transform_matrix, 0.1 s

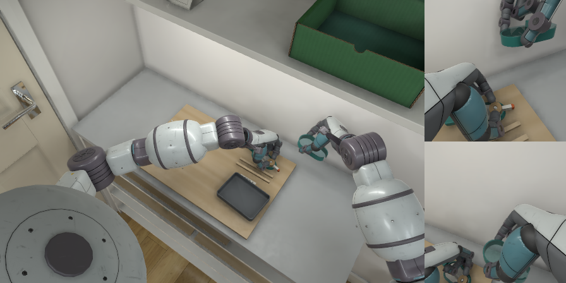R 764 -374 158, 13 50 -86, 96 -26 -1, 32, tips 22 22 153, 22 93 154, 9 56 78. L 747 -275 26, -17 -33 -93, -89 46 0, 9, tips 24 -36 133, 26 -77 135, 9 -54 86. Base. Camera 87 -212 1008, 58 13 -81, 22 -97 0
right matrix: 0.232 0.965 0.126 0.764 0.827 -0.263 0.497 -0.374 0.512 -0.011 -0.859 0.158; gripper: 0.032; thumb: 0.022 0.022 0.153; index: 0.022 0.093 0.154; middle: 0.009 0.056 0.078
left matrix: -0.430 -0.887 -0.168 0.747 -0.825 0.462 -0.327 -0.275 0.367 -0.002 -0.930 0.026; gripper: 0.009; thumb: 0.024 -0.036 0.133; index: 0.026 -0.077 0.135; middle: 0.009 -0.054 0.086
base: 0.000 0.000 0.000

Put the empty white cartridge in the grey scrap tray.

right matrix: 0.232 0.965 0.125 0.764 0.827 -0.263 0.497 -0.374 0.512 -0.012 -0.859 0.158; gripper: 0.017; thumb: 0.025 0.053 0.146; index: 0.026 0.062 0.146
left matrix: -0.430 -0.887 -0.169 0.747 -0.825 0.461 -0.326 -0.275 0.367 -0.001 -0.930 0.026; gripper: 0.000; thumb: 0.024 -0.043 0.131; index: 0.027 -0.071 0.133; middle: 0.009 -0.054 0.084
